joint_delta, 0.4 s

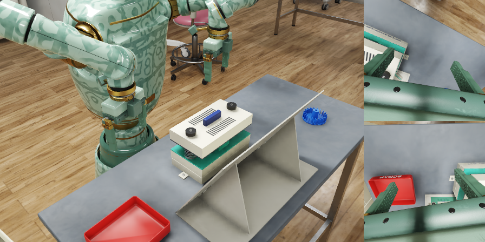R joints 3 128 3 134 -85 71 -159, 356 -338 983, 0 0 -100, 0 100 0, 110. L joints 111 26 -86 115 -116 115 -128, 406 63 1007, 0 0 -100, 0 100 0, 110. Torso joints 258. Base. Camera 883 -857 1536, -46 67 -58, 84 55 -3

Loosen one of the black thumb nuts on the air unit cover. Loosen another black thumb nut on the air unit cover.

R500499498499500500498500 L500498500498500500500500 B529551399
